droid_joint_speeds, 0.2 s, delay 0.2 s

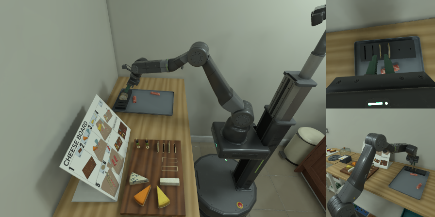R joints 15 50 52 8 47 -16, 773 -239 115, 51 -3 -86, -6 -100 0, 17. Torso joints 412. Base. Camera 516 774 782, 0 -78 -63, -100 -2 2

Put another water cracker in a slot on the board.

[-0.02, 0.11, -0.07, -0.01, -0.05, 0.01, 0.85, 0.000, 0.000, 0.000, 0.00]
